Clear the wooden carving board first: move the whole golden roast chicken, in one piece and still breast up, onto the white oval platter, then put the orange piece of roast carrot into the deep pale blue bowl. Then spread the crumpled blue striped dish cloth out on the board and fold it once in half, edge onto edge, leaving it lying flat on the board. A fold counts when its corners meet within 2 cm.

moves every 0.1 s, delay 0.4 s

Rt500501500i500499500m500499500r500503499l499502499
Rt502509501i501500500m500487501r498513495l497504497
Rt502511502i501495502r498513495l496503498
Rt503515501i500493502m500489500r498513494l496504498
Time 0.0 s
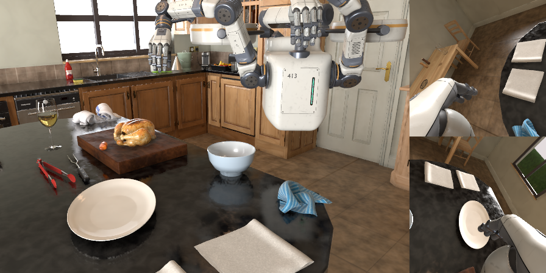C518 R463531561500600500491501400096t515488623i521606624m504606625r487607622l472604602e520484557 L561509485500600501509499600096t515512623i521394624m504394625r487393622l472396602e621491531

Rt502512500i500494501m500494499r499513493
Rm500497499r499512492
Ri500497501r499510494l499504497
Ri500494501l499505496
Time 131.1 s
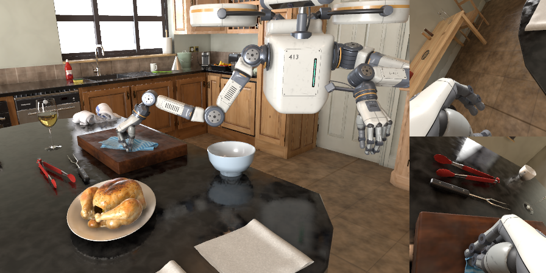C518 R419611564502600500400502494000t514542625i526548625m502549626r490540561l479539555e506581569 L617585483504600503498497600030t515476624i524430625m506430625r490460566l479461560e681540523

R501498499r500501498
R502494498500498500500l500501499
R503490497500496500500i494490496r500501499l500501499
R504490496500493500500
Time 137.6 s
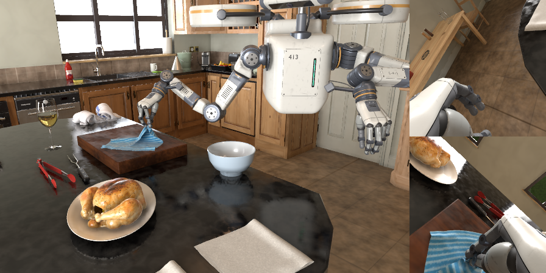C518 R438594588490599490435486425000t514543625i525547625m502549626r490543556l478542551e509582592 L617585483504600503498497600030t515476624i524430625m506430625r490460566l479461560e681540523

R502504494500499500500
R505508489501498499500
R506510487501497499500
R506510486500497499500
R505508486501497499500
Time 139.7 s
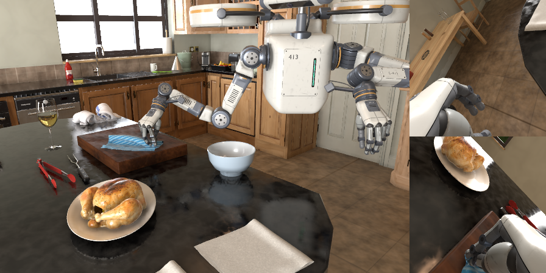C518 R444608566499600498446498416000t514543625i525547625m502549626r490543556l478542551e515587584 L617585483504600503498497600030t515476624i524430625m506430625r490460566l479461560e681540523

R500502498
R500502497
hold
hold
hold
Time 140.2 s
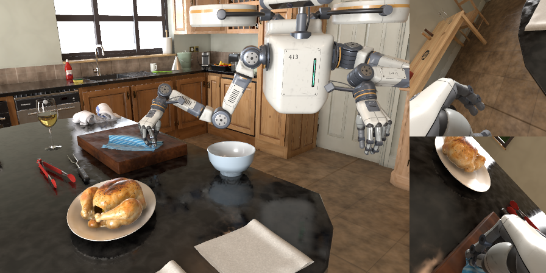C518 R444608566499600498446498416000t514543625i525547625m502549626r490543556l478542551e515587584 L617585483504600503498497600030t515476624i524430625m506430625r490460566l479461560e681540523

Rt503521492i496493497m503490494r500500501l500500501
Rt502506497i498504500m504501497r500498504l500500503
Rt502488499i500518502m503514499r500498507l501498506
Rt502482500i500517501m503518500r500498508l501498507
Rt501479499i500520498m503518500
Rt500488499i499511498m502510500r500499503l501499503
Rt500496500i499505500m501503500r500500502l500500501
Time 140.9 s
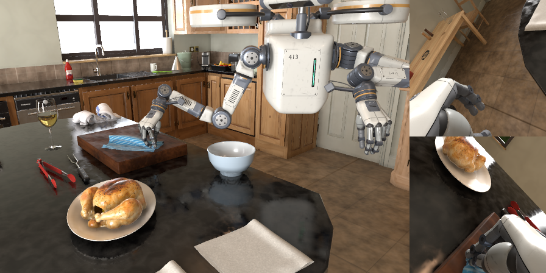C518 R444608565499600498446498416000t514543625i524549625m503552625r490542558l478542553e515587584 L617585483504600503498497600030t515476624i524430625m506430625r490460566l479461560e681540523

Rr500500501l500500501
R499500499r500500501
R498499499
R498496498
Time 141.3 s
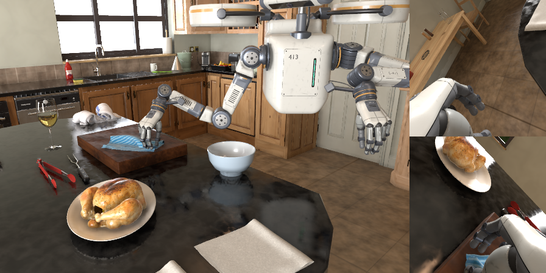C518 R444608565498600498446498416031t515524624i524570625m506570625r490540565l479539559e515587584 L617585483504600503498497600030t515476624i524430625m506430625r490460566l479461560e681540523

R499491497
R497487496500501500500
R495486496499504500500
R492487496498508501500
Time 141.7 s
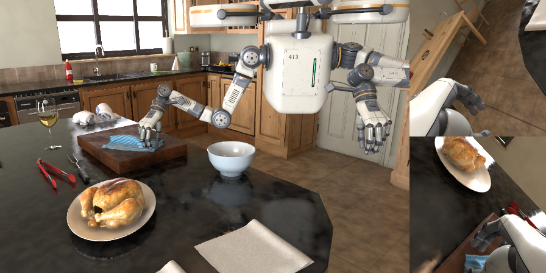C518 R443607565498600498446498416030t515524625i524569626m506570625r490540566l478539560e515587584 L617585483504600503498497600030t515476624i524430625m506430625r490460566l479461560e681540523

R491488497498512502500
R491490499498513502500e500500489
R493492500498511501500
R495495500499507501500
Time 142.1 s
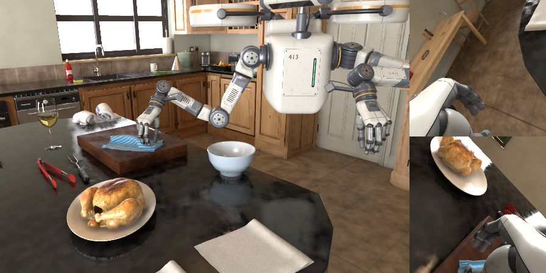C518 R441602563498600497441496419030t515524625i524569626m506570625r490540566l478539560e512585582 L617585483504600503498497600030t515476624i524430625m506430625r490460566l479461560e681540523

hold
hold
R500500500500500500500
hold
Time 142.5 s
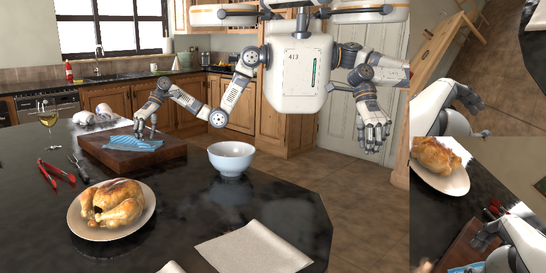C518 R438598563495600495430493429030t515524625i524569626m506570625r490540566l478539560e512585579 L617585483504600503498497600030t515476624i524430625m506430625r490460566l479461560e681540523

R496500500500502501500
R490500501499506502500
R482501503498511502500
R476501505498515503500
R472500504498517504500
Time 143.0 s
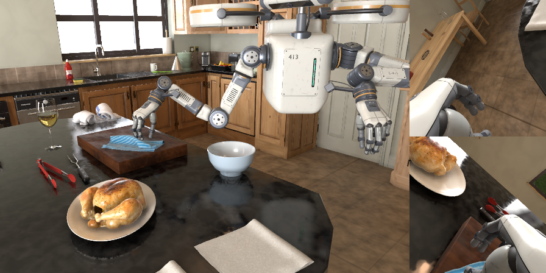C518 R437598563493600495427492432030t515524625i524569626m506570625r490540566l478539560e512585578 L617585483504600503498497600030t515476624i524430625m506430625r490460566l479461560e681540523

R471500504498517505500
R471501504498517505500
R471501505498517504500
R472502505498517505500
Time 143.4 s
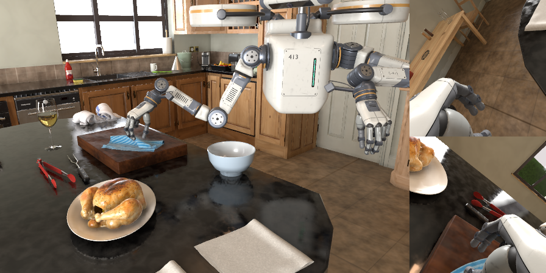C518 R427598564488599494416487448030t515524625i524569626m506570625r490540566l478539560e510584576 L617585483504600503498497600030t515476624i524430625m506430625r490460566l479461560e681540523

R475504505499517505500
R476505505500517505500
R476506506500517505500
R477507506500518506500
